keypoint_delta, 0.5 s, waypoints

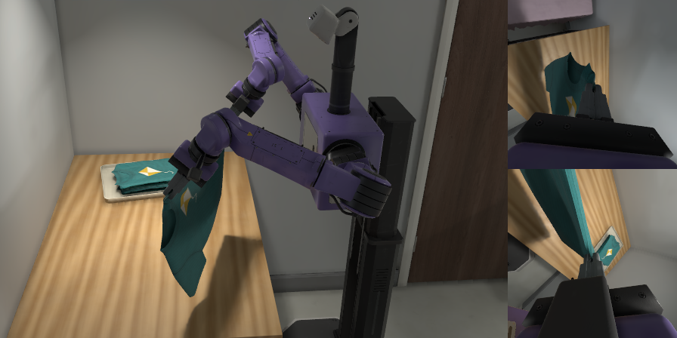R -64 663 1594, -56 81 14, -79 -58 20, 4. L -172 663 1174, -56 82 14, -79 -58 21, 4. Base. Camera 1069, 1 46 89, 100 -3 0

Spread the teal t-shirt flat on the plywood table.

R441504527485491493493495489 L472504518493495491485492495 B500500500
